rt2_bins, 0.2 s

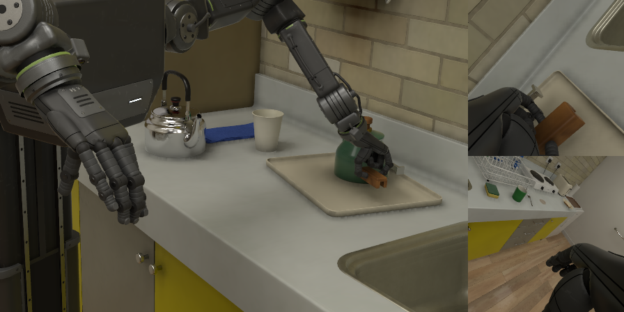R 447 -386 337, 0 0 -100, 100 0 0, 81, tips 13 -10 103, 18 89 104, 3 90 105, -11 90 102, -24 88 86. L 353 602 55, 0 1 -100, -59 -80 -1, 12, tips 14 -21 91, 15 -56 92, 5 -37 56, -8 -33 50, -18 -33 45. Base. Camera 946 -929 626, -50 80 -31, 84 54 4

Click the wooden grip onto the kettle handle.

0 128 128 128 128 128 128 0 128 128 128 128 128 128 128 128 128 128 128 128 128 128 128 130 139 156 127 128 126 255 128 128 128 128 128 128 128 128 128 128 128 128 128 128 128 128 128 128
